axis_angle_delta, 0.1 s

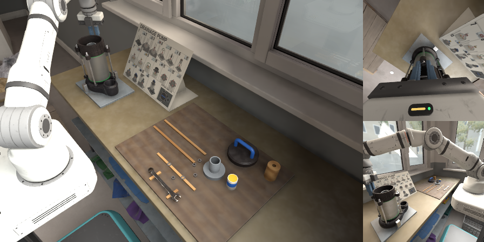R 539 543 241, 0 1 -100, 71 -71 0, 15. Base. Camera 45 -650 809, 49 55 -68, 74 -67 -1

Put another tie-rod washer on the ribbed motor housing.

position: 0.1 -0.1 -0.5; rotation: 0.26 -0.52 0.81 0.1; gripper: 3.0
base: 0.0 0.0 0.0
